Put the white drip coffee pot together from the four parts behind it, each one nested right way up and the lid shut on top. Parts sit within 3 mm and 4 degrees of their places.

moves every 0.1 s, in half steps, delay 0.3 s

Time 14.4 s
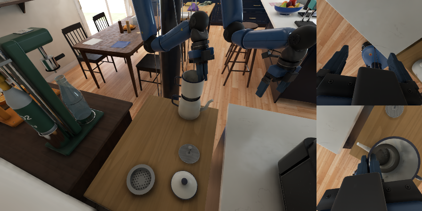C545 R542596380511590457405497469009e483579454 L615609370500600500403500477094e591568445

R500510500499500502500
hold
hold
hold
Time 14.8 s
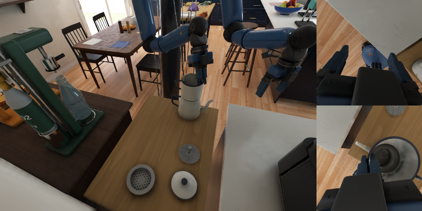C545 R542601380511590457405496469009e482580455 L614609370500600500403500477094e591568445

hold
hold
hold
hold
R500498500500500500518
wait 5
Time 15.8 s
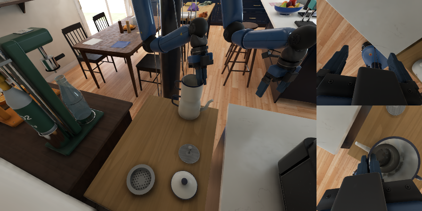C545 R542601380511590457405496469009e482580455 L615609370500600500403500477094e591568445

hold
hold
R500482500
R500460500
R497440497
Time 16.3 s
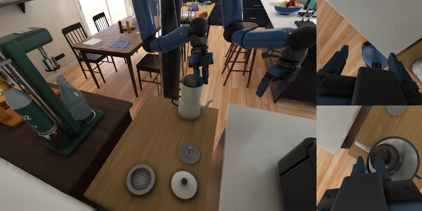C545 R542600380510590457405496469027e482580455 L615609370500600500403500477094e591568445

R493430486502498501515
R479446455502496501500
R462472422503496499500
R452494405503496499500
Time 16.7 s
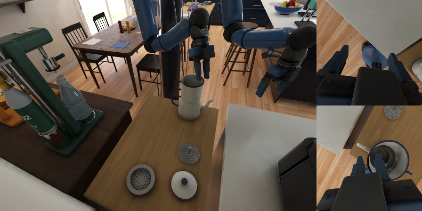C545 R541588379511590458405496468027e486578450 L615609370500600500403500477094e591568445

R451508401503496499500
R456526405500496500500
R461542409498496499500
R466558418496496499500
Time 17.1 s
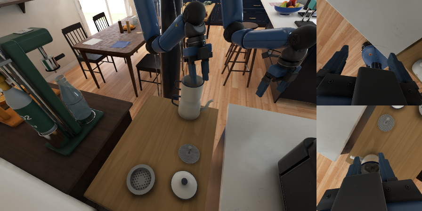C545 R532586359513591460407498465042e488576439 L615609370500600500403500477094e591568445

R470570424496496499500
R475580432497496497500
R481588439495496496500
R488594444494496498500
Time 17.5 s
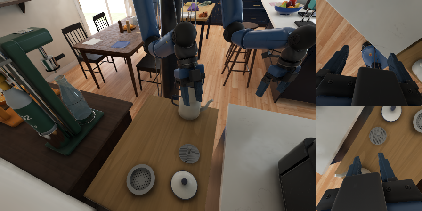C545 R524598340515590460408498462042e486574433 L615609370500600500403500477094e591568445

R492592450494496498500
R496566462495496496500
R498538478495498496500
R500514489
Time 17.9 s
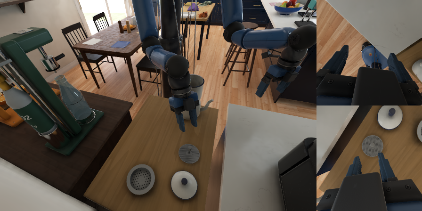C545 R520618327518589458409499459042e485572428 L614609370500600500403500477094e591568445

hold
R501500503
hold
hold
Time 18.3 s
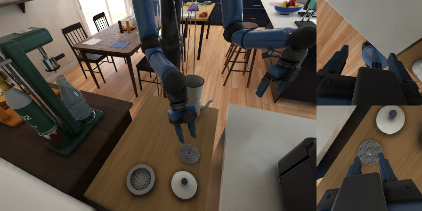C545 R520623324520587456409500458042e484572426 L615609370500600500403500477094e591568445

hold
hold
R502500501
hold
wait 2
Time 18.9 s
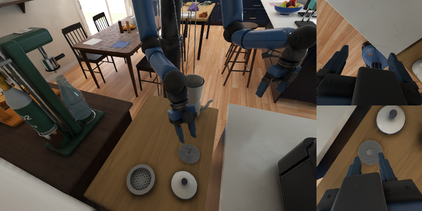C545 R520623324520587456409500458042e484572426 L615609370500600500403500477094e591568445

R503514493
R506530485
R510540480
R511542478500500500460
R507536481500500500460
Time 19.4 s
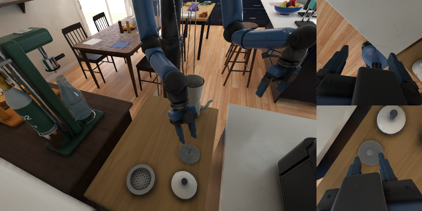C545 R521627322520588456409500458042e485571424 L614609370500600500403500477094e591568445

R505526487500500500460
R502512494
R500502500
hold
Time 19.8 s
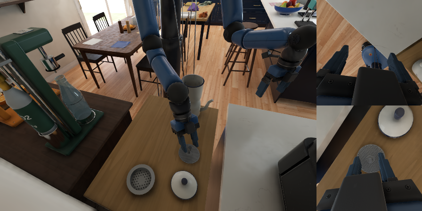C545 R523634318520588456409500458042e487567418 L615609370500600500403500477094e591568445

hold
R500500500499500502473
hold
R500500500500500500500
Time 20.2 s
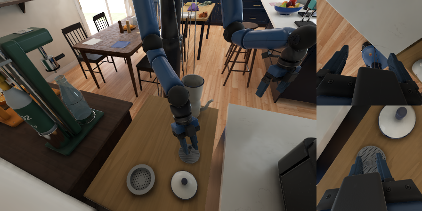C545 R523635318520588456409500458019e487567418 L614609370500600500403500477094e591568445

hold
hold
hold
hold
R500474500
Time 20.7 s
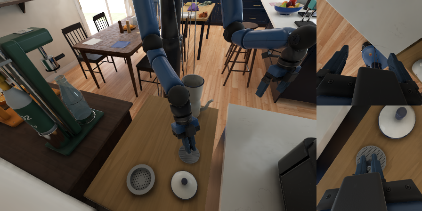C545 R523635318520588456409500458013e487567418 L615609370500600500403500477094e591568445

R500446500
R502434501
R502436501
R500460500
hold
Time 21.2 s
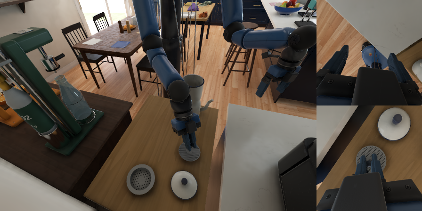C545 R523626318520588456409499458013e487568420 L615609370500600500403500477094e591568445

hold
hold
R500472517
R500442537500498500500
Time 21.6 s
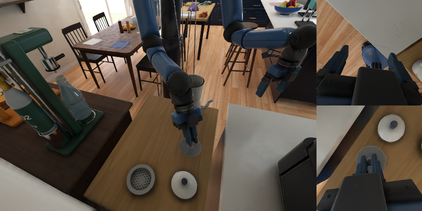C545 R523621318520588456409500458013e487568420 L615609370500600500403500477094e591568445

R503422551500496500500
R507412559500496500500
R511408560500494500500 L499498502
R512408561502494501500
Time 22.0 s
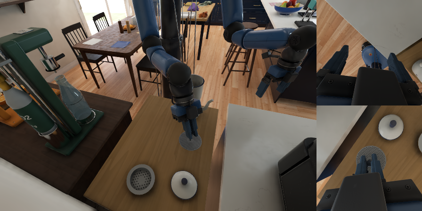C545 R524608326521587456410500456013e486571425 L614609370500600500403500477094e591568445

R512408561502492501500
R513412565502490501500
R513422576502488501500
R512438589500486500500
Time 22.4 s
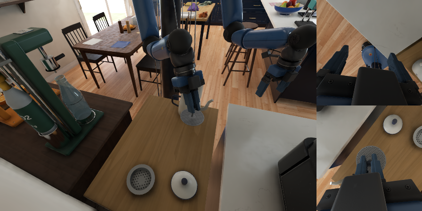C545 R526590338522588457412499452013e486573430 L614609370500600500403500477094e591568445

R513462602500488500500
R515486607502488501500
R516504601502490501500
R514514585500492500500
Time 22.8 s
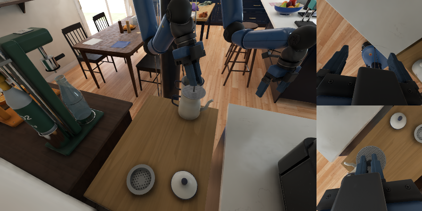C545 R529576357526588459417499445013e486575436 L614609370500600500403500477094e591568445

R511516560
R507512537
R502506516502498501500
hold
